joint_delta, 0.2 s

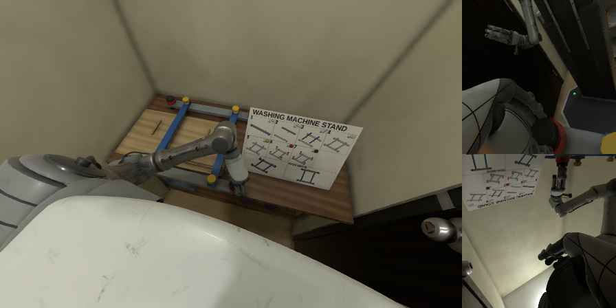R joints -58 13 -19 94 -10 101 -120, 80 -291 192, 44 -35 82, 52 85 9, 104, tips 9 -10 133, 25 112 135, 7 113 135, -11 113 131. L joints 17 34 -41 128 74 -95 -60, 351 104 79, 0 0 -100, 64 77 0, 38, tips 14 -23 134, 26 -77 136, 7 -77 135, -12 -46 60. Torso joints 855. Base. Camera 114 26 719, 49 20 -85, 38 -93 0

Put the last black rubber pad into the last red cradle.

Rt500500500i500500500m500500500r500500500 L498500499496498503495485t502473493i498513497m500513496r500500500 B500500500
